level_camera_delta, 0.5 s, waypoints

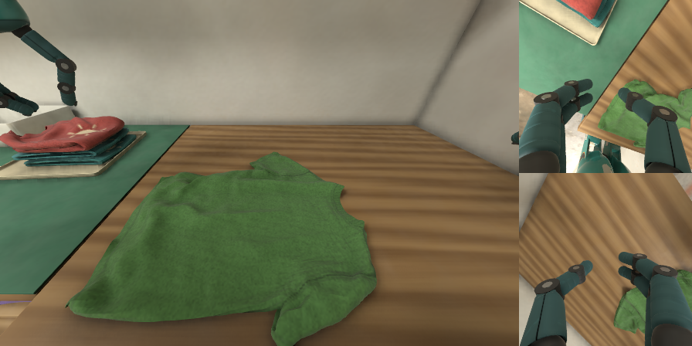R 331 70 201, 24 97 10, -61 23 -76, 37, tips 0 -27 146, 12 26 146, -12 26 146. L -352 68 302, 5 100 7, 86 -8 50, 36, tips 0 27 145, 12 -26 147, -12 -26 146. Base. Head 0 36. Camera 259, 0 58 81, 100 0 0

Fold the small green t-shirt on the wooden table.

R500500500500500500501t500500500i500500500m500500500 L501500500500499500501t500500500i500500501m500499500 B456531500 E500500
